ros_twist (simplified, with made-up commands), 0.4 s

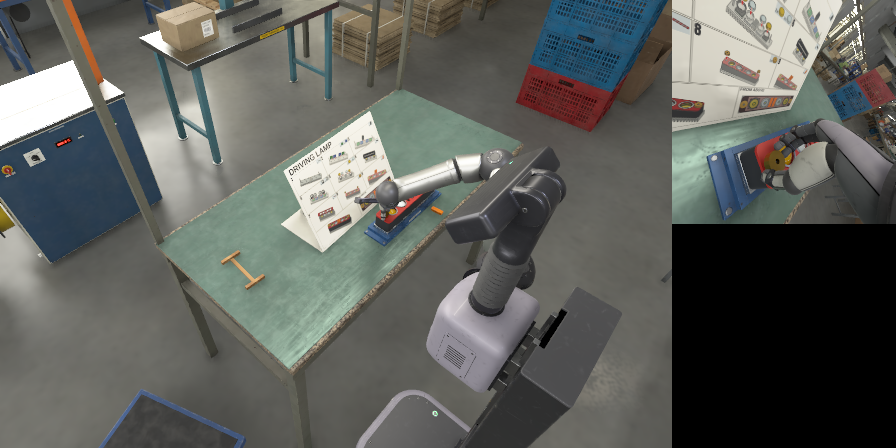R 500 -299 896, 0 0 -100, 44 -90 0, 27, tips 13 18 105, 20 58 105, 5 58 106, -9 35 47. Base. Camera -42 548 1915, 45 -51 -74, -74 -67 1

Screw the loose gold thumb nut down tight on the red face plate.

twist: {linear: {x: -0.002, y: 0.003, z: 0.001}, angular: {x: -0.02, y: 0.01, z: 1.92}}
gripper: {position: 0.034}
thumb: {thumb_x: -0.002, thumb_y: -0.002, thumb_z: 0.000}
index: {index_x: 0.000, index_y: 0.003, index_z: 0.000}
middle: {middle_x: 0.000, middle_y: 0.006, middle_z: 0.000}
ring: {ring_x: 0.000, ring_y: -0.004, ring_z: 0.019}
cmd_vel: {linear: {x: 0.000, y: 0.000}, angular: {z: 0.000}}
